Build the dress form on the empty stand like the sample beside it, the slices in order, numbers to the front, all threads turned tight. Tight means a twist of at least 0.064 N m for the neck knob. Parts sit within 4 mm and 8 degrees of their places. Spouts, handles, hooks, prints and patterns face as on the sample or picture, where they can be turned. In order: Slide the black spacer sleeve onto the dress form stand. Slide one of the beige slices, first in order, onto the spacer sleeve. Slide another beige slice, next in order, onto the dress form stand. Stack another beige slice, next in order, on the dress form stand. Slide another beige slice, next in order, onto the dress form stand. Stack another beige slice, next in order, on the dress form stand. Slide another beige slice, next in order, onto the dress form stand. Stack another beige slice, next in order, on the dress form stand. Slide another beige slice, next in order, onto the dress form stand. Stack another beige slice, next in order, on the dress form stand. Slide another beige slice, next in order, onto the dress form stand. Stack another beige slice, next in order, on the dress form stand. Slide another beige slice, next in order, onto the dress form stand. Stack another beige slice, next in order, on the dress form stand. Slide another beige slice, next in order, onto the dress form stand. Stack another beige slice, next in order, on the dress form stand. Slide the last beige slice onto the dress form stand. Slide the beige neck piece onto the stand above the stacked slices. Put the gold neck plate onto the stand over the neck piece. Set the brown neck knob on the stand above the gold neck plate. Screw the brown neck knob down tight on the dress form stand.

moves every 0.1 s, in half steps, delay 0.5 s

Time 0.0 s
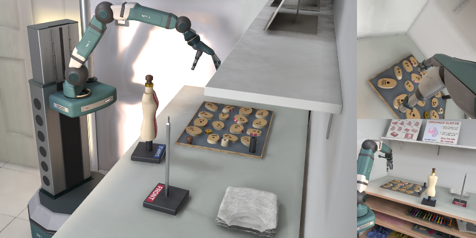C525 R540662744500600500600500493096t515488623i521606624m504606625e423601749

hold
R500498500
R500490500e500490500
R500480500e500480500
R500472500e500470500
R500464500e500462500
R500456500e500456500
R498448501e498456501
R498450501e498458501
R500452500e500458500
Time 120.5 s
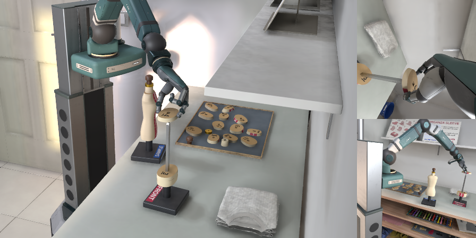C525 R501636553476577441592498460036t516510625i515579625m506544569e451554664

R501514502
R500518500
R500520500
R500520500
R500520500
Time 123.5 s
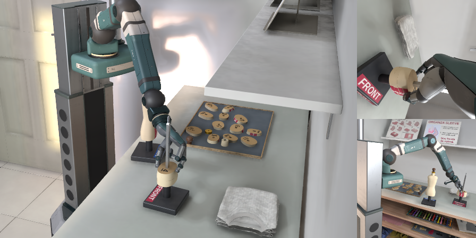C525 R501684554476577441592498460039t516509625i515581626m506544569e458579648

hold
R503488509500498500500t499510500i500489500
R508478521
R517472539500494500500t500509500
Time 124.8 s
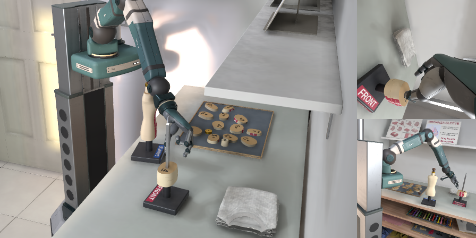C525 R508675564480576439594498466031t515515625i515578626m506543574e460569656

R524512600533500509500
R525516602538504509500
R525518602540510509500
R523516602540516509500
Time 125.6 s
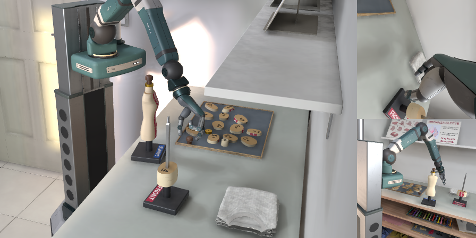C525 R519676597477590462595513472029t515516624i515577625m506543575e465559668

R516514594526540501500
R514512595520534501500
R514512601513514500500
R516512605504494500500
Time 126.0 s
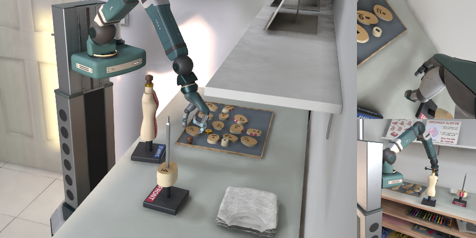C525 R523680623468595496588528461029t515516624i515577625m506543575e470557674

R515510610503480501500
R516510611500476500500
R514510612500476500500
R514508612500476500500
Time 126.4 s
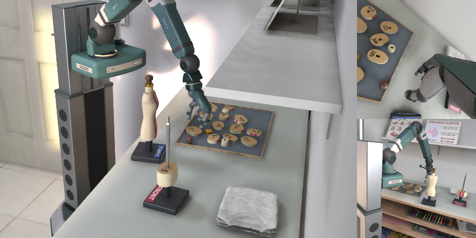C525 R526683641469593519576536446029t515516624i515577625m506543575e473556679

R514506612500474500500
R513506615500472500500
R513506615500472500500
R511508615500474500500
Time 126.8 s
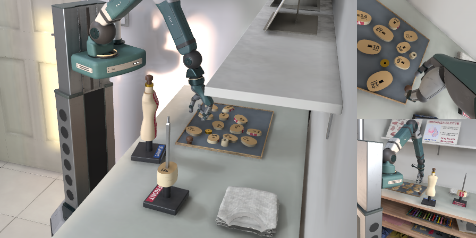C525 R529685663467593518581537455029t515516624i515577625m506543575e476554689

R510510614500474500500
R510512614500472500500
R510516612500472500500
R510522607500474500500
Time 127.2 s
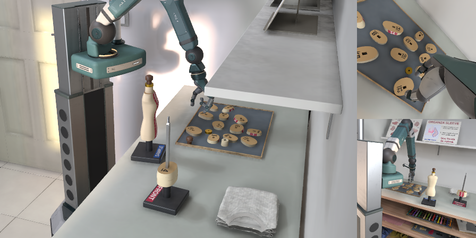C525 R531687687464593511588537472029t515516624i515577625m506543575e479552700

R509526593500478500500
R506530574500484500500
R503530548500490500500
R501526525
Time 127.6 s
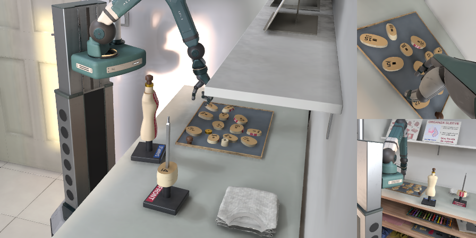C525 R533689710463593504592537491029t515516624i515577625m506543575e482553711

hold
R499504503
hold
R500500500500500500500
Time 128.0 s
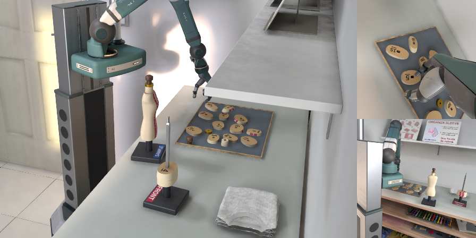C525 R535695730462593497592538507029t515516624i515577625m506543575e488558723

R501500502
R499504509500498500500
R497506516500496500500
R499512513500496500500
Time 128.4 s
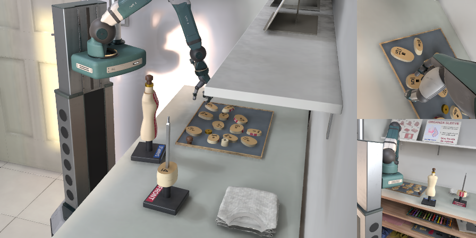C525 R535698732462593497592538508029t515516624i515577625m506543575e489560724

R499518509
R500528504500498500500
R499536503
R501536502
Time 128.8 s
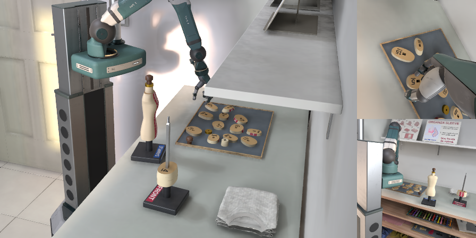C525 R535698732462593497592538509029t515516624i515577625m506543575e489560724

R500530500
R500522500
R499516498
R498508494
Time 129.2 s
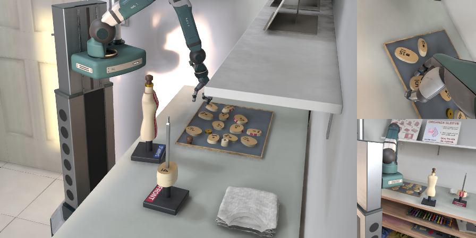C525 R535702735462593496592538511029t515516624i515577625m506543575e491563726

R491502488500504500500
R483500478500506500500
R479500472500506500500
R477500466500508500500
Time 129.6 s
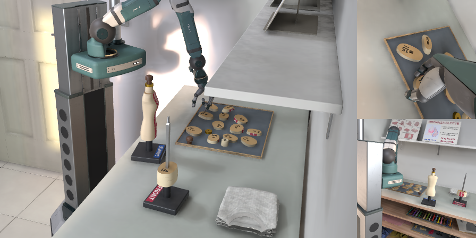C525 R535709735462593496592538511029t515516624i515577625m506543575e495568726

R479500465500508500500
R486500469500508500500
R492498478
R498488490
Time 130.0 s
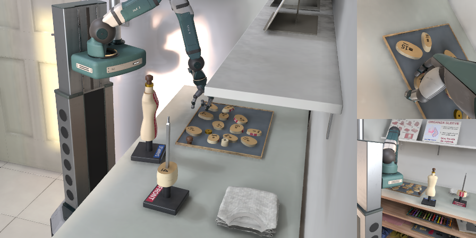C525 R533710732463593497592537508029t515516624i515577625m506543575e495568724

R501476497t500494500i500506500
R504478499500502500500t500482500i500518500
R507488495501504497500t500481500i500519500
R514496491502508493500t500486500
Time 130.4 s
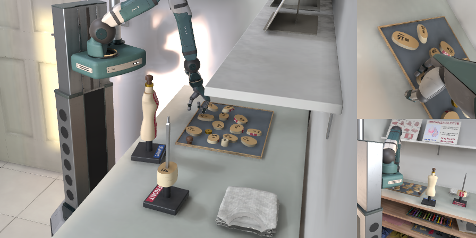C525 R529710726463593499593537504029t515516624i515577625m506543575e494567721

R517500487504514488500i500508499
R519502482506518481500
R522502479505520473500
R526500478505518468500i500499500
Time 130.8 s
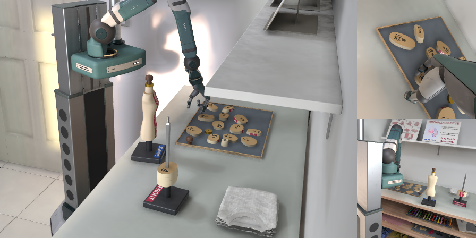C525 R529706725463593499593537503039t515510624i515585626m506543575e492564720

R524502478505516466500
R523502481504514471500
R521502482502510478500
R516502486501506485500
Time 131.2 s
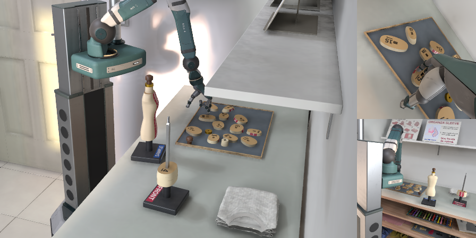C525 R534706722474596505596526493060t515496624i515599625m506543575e492564717

R510502492500504489500
R507500495
hold
hold
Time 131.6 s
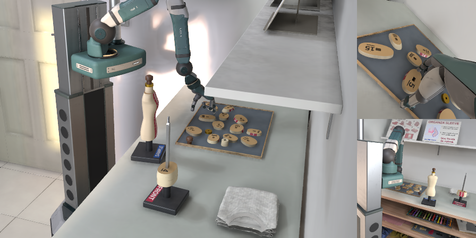C525 R539706718495599510598507483059t515496624i515597625m506543575e494566715

hold
R503504503
R508508504501500502500
R508518504
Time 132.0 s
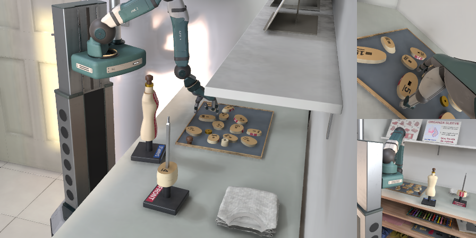C525 R542706717503599511598499480059t515496624i515597625m506543575e495568714

R503524501501502502500
R500524500
R500518500t500506500i500494500
hold
R500502500t500506500i500495500
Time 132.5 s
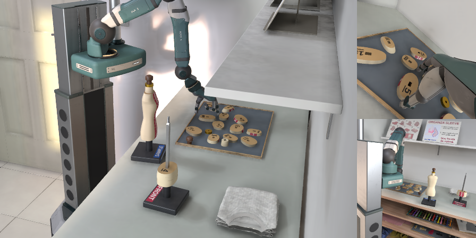C525 R543707717503599511598499480059t515496624i515597625m506543575e496569714

Rt500505500i500495500
Rt500503500i500497500
R500500500500500500500t500504501i500495501m500500497
hold
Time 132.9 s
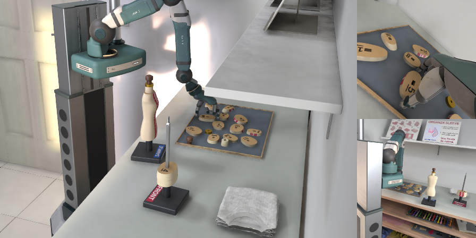C525 R544712717502599512598500479057t515497624i515596625m506543575e498573714

R498500501494492500500t500506500i500494500m500500497
R499500503488482502500m500500497
R500500504480472503500
R500500504475462501500
R500500504470456499500
R500500504467454497500
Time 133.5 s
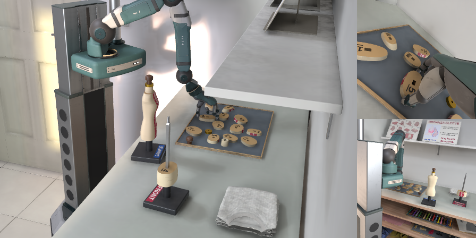C525 R544712717502599512598500479050t515502625i515591626m506543572e498573714

R498500505467454493500
R496502506467454491500
R494502507465454487500i501495501m500500499
R495504504464456484500
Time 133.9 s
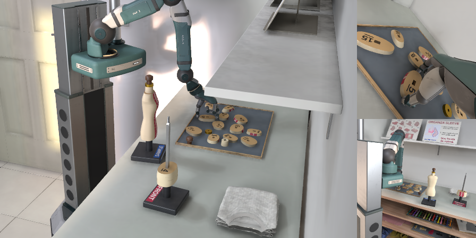C525 R543712717500600498600500499050t515502624i515590625m506543570e498573715

R494504502464460479500
R493504503466462476500
R493504503468466476500
R494504502472472476500
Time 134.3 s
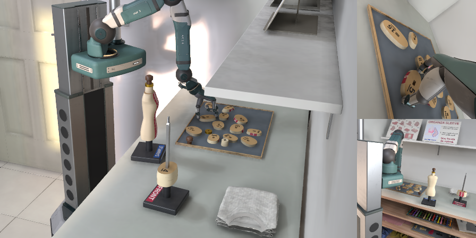C525 R543712717509596475594500533050t515502624i515590625m506543569e499574717

R496504501478480481500
R496504500486488484500t500503500i500496500
R497502499493494492500t500501500i500499500
Rt500499500i500501500
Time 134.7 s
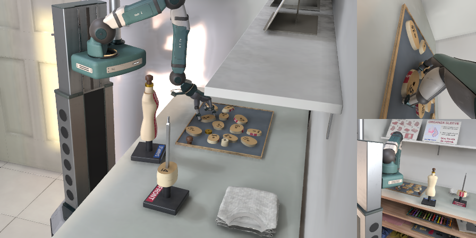C525 R543712717536582456578500563049t515503624i515591625m506543569e502580720

R500500500t500497500i500503500
Rt500495500i500505500
Rt500493500i500506500m500500503
Rt500496500i500503500m500500504
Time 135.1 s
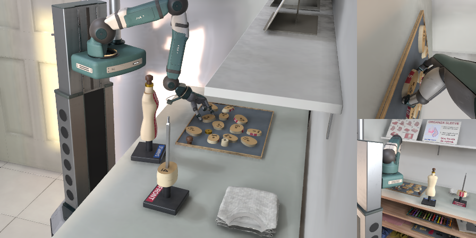C525 R543713717551570450570500572049t515503624i515591625m506543569e504585721

Rm500500504
R500498500m500500503
R500486500
R500476500t500508500i500494500
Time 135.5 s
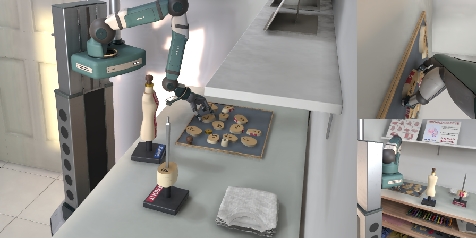C525 R543713717552569450569500572056t515499624i515595625m506543569e504585721

R500478500506504504500t500504501i500498501
R502488499512510510500t500506501i500496501m500500498
R506492498520518518500t500506500i500497500m500500501
R506490498529526526500t500504500i500492499m500500501
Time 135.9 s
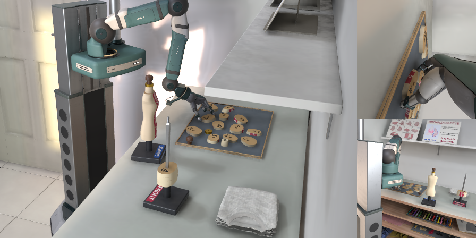C525 R543712717552569450569500572059t515496624i515597625m506543574e503584721

R504490499534532528500t500503500i500494499
R504492499535538525500t500503500i500497500
R503496497536540521500t500502500i500499500
R503496497534542517500t500504500i500497500m500500497
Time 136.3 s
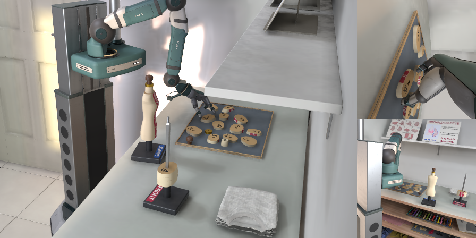C525 R543709718544577453574500567049t515503625i515592626m506543573e501577721

R503496497535544515500t501500500i500499500m500501500
R502496495534546511500t500503500i500496500m500500498
R500498496534548506500t500500499i500501500m500500501
R500498496534548505500m500500501
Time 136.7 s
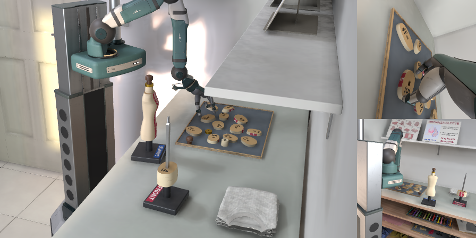C525 R543708718517593467589500545043t515507625i515586626m506543574e497570719

R498498494532548501500t500499500
R497498493533548496500
R496500495532546494500
R496500495533546492500
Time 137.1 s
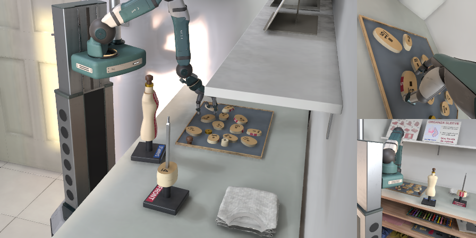C525 R543707718501599489599500513039t515509624i515583626m506544573e495568716

R494502496534546489500
R492502495535544485500
R492500495535542480500
R490502497533538479500
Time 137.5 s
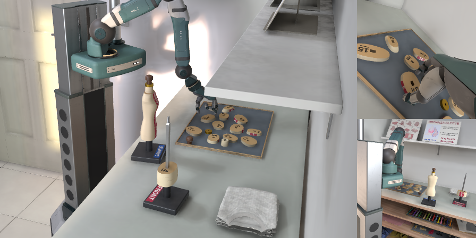C525 R542707718503599513597500478041t515508624i515585625m506544574e496569714

R495502498520524486500
hold
hold
R500498500500500500500
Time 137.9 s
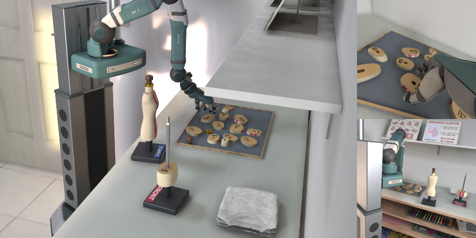C525 R542707718522591534585500447041t515508624i515585625m506544574e498572713

R498500501501502497500
R496500501513512489500
R492502501524522478500
R491504499524520478500
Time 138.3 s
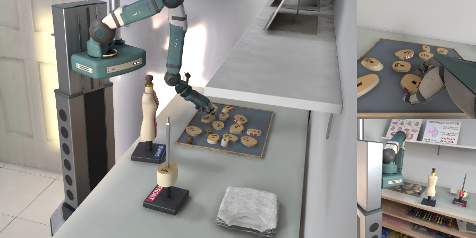C525 R541707718531586540579500438041t515508624i515585625m506544574e499575712

R494502500517514483500
hold
hold
hold
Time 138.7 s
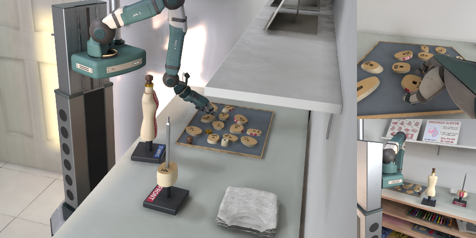C525 R541707718538582543575500434041t515508624i515585625m506544574e500576712

R505502492502502499500
R514504486501504497500
R514508486500504496500
R511510489
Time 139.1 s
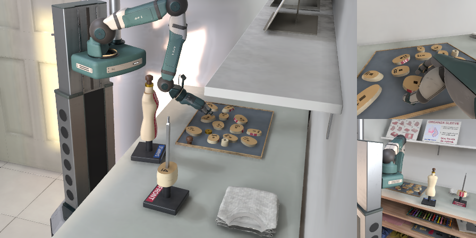C525 R541707718550573547569500427041t515508624i515585625m506544574e503583712

R506518493
R501524497
R499520498
R499514498t500505500i500495500
R499508498
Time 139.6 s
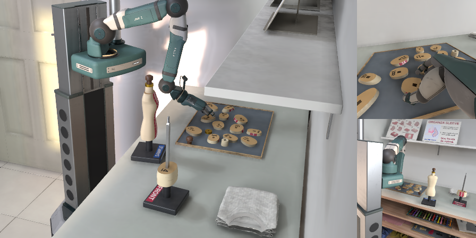C525 R543708716552572547567499426041t515508624i515585625m506544574e503585711

hold
R502500499502500499500t499504500i500495500
R502500499i500495500
R500500500500500500500t499503500i500495500
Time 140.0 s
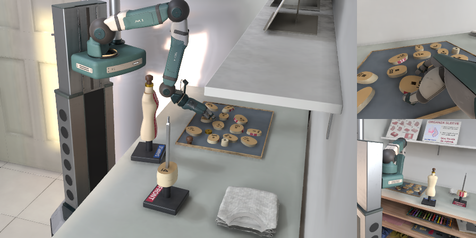C525 R543712715553571546567499426041t515508624i515585625m506544574e505589710

Rt500501500i500498500
Rt500503500i500497500m500500498
R499500498498500501500t500505499i501495499m500500497
R502500499492494507500m500500497
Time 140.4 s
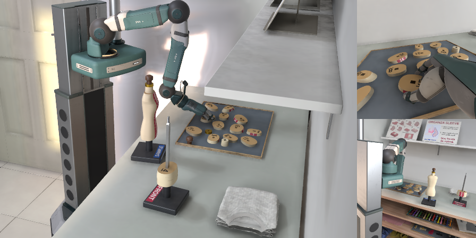C525 R544713715553571546567499425034t515512624i515579626m506544574e505590710

R503498501486488514500m500500497
R505496502478480521500
R505496502471474526500
R508494504467466527500
R506496504465462526500
